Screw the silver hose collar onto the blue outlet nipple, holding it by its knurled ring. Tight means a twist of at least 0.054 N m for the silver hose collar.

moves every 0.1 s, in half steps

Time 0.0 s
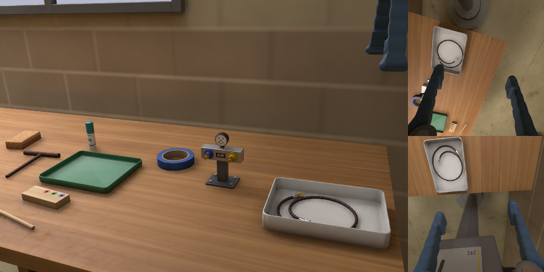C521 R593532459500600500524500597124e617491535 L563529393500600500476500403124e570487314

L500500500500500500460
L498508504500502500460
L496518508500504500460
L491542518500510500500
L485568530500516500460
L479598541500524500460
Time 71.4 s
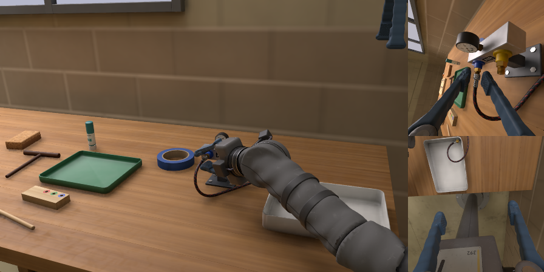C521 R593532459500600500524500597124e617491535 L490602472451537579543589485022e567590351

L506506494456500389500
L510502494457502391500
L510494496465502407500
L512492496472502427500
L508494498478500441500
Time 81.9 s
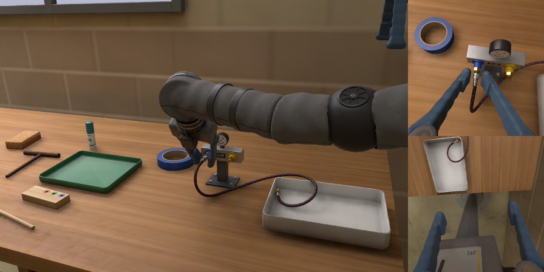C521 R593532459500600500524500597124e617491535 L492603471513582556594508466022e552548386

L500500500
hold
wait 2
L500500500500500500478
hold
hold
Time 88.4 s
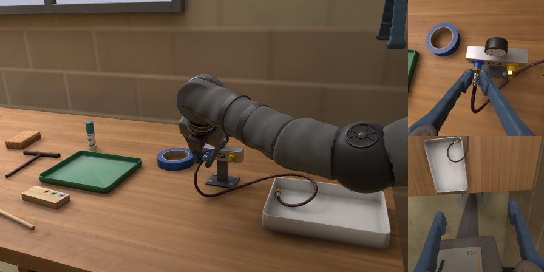C521 R593532459500600500524500597124e617491535 L492603471496579561590529468012e551557371

L496500502515502536500
L498498502
hold
hold
L500500502502500502500
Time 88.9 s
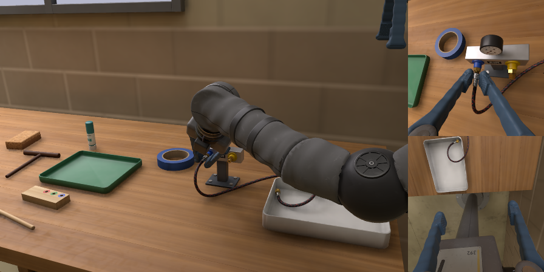C521 R593532459500600500524500597124e617491535 L492603471487575565585542469012e552564364

hold
hold
L500500500500500502510
hold
hold
hold
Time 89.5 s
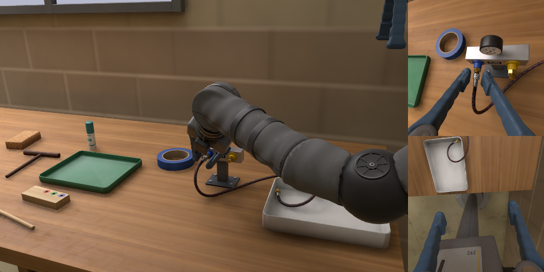C521 R593532459500600500524500597124e617491535 L492602471486574565585543469022e552564363

L500500500
hold
hold
L502496500502500502510
L506490498504500506500
L512480494506500512500
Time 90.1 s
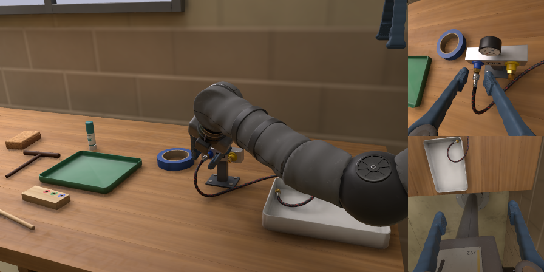C521 R593532459500600500524500597124e617491535 L492602471485573566584545469032e552564362

L518468489507500516500
L527452481507500520500
L535436471507500520500
L541420463505500516500
L543414455504500510500
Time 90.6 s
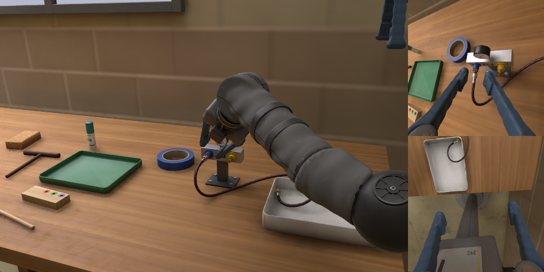C521 R593532459500600500524500597124e617491535 L498590466476568569578556472032e553566351

L539416455
L535426457502502502500
L527442467
L519460477
L512478486
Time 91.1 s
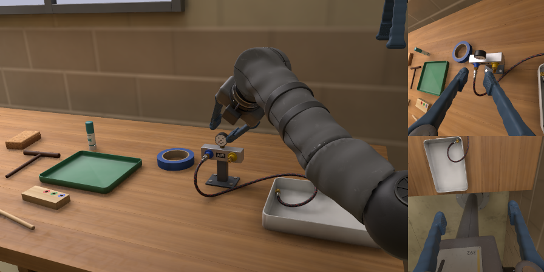C521 R593532459500600500524500597124e617491535 L504578459475567570576558472032e553561341

L506488494
hold
hold
hold
hold
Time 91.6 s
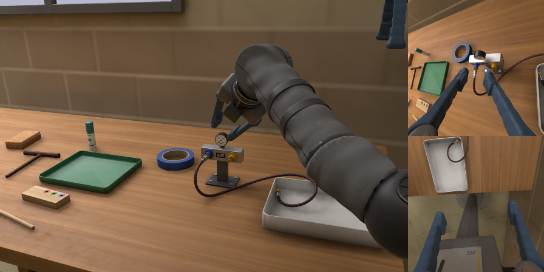C521 R593532459500600500524500597124e617491535 L505577458475567570577558472032e553560340

hold
hold
hold
hold
hold
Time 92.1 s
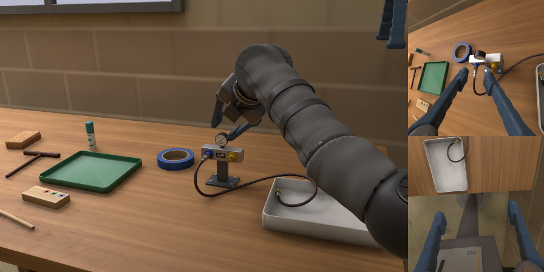C521 R593532459500600500524500597124e617491535 L505577458475567570577558472032e553560340

done
